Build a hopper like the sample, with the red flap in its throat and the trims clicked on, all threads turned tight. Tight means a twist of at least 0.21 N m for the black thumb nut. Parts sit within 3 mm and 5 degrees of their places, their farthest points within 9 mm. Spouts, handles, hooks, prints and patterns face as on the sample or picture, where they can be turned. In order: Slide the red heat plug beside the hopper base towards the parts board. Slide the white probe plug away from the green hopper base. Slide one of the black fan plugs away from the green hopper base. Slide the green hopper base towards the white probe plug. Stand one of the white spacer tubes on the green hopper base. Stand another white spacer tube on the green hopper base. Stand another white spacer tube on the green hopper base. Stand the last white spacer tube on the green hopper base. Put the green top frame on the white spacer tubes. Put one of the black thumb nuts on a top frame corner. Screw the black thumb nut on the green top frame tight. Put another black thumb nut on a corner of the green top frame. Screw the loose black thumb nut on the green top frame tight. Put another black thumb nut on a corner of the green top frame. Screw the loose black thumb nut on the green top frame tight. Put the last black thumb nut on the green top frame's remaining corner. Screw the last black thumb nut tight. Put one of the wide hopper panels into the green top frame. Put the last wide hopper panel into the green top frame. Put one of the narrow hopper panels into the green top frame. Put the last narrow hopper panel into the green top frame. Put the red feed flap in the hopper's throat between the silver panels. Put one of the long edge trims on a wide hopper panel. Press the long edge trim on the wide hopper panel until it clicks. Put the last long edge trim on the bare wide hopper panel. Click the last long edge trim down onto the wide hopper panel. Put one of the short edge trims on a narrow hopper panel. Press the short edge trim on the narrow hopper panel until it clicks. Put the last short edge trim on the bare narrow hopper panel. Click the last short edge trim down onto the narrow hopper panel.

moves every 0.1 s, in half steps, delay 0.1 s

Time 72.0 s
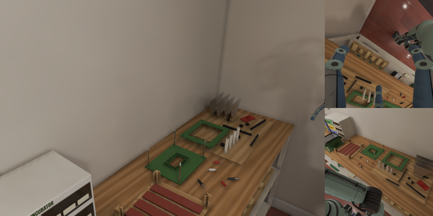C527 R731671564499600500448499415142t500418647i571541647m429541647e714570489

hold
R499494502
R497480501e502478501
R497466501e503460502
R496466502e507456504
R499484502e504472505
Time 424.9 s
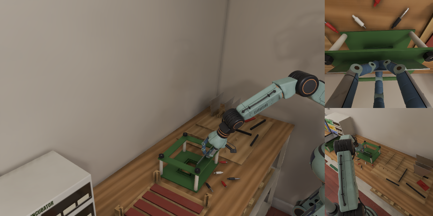C527 R561699516465591521414478455000t500493646i506502646m491505646e659605522

hold
hold
hold
hold
R500500500t500505498i493497496m507496496
Rt500501500i499500500m501500500
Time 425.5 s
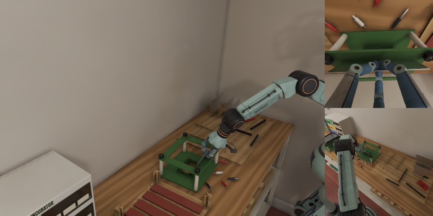C527 R561699516465592521414478455000t500493646i506503646m491506646e659605522

Rt500498500i502501500m498501500
Rt500496500i503502500m497502500
Rt500490499i510506499m492505499
Rt500487500i512507500m489506499
Rm493503500
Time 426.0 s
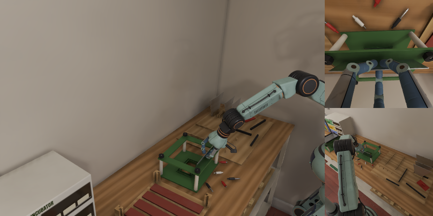C527 R561699516465591521414478455020t500483646i515508646m483510646e659605522

Ri505504501
Ri502502500
hold
R504494497
R507482495
R509472495
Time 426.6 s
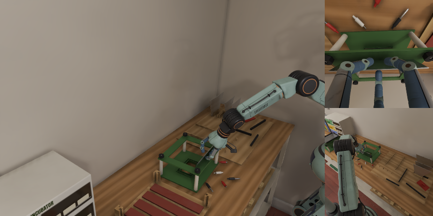C527 R561698516465591521414478455030t500478646i520511646m480511647e659604522

R509466495
R506464496
R504466497
R501472498
hold
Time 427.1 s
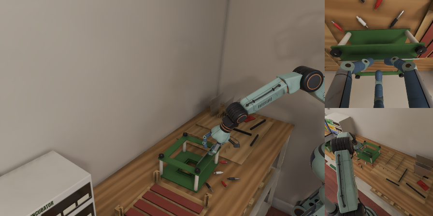C527 R563689515465591521414477455030t500478646i520511646m480511647e662599522

hold
hold
B500499500
B500494500
B500486500
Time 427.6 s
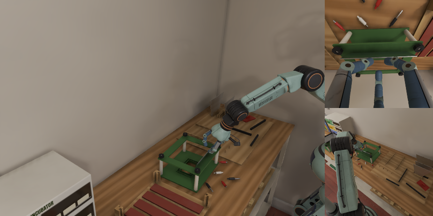C527 R563688515466592521413478455030t500478646i520511646m480511647e663599523

B500479501
B500473501
B501469501
B501467501
B500467501
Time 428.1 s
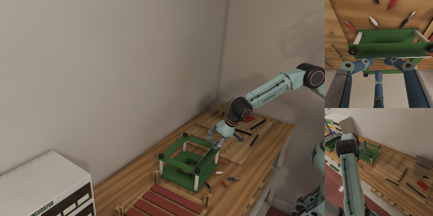C527 R572688527466592521414478455030t500478646i520511646m480511647e672599535

B500469501
B500472501
B500477500
B500483500
B500490500
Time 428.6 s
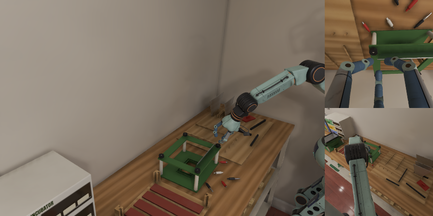C527 R581688538465592521414478455030t500478646i520511646m480511647e680599546

hold
hold
R502502519 B500500500
R508500546
R514496576
